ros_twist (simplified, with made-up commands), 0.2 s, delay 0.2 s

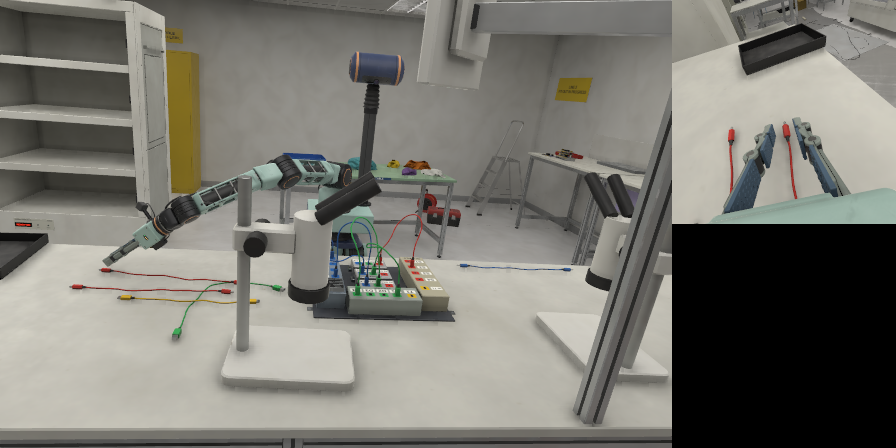R 498 -702 53, -8 -80 -60, -100 8 2, 33. Base. Camera 1759 -162 606, -95 10 -31, 8 99 8

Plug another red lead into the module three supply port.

twist: {linear: {x: -0.001, y: -0.011, z: -0.052}, angular: {x: 0.00, y: 0.00, z: 0.00}}
gripper: {position: 0.033}
cmd_vel: {linear: {x: 0.000, y: 0.000}, angular: {z: 0.00}}
